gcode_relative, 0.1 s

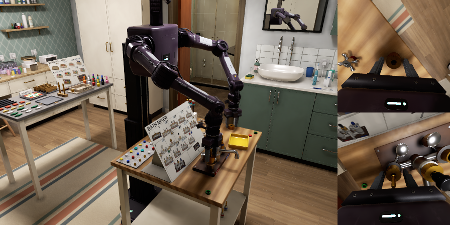R 493 -186 87, 0 0 -100, 21 98 0, 53. L 432 338 25, 0 0 -100, 72 69 0, 56. Base. Camera 888 -1249 814, -48 79 -40, 86 52 -1

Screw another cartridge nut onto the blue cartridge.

T1 G91 G1 X0.2 Y-0.3 Z0.4
T2 G91 G1 X0.5 Y0.5 Z0.0 A0.0 B0.0 C0.0 S35.9
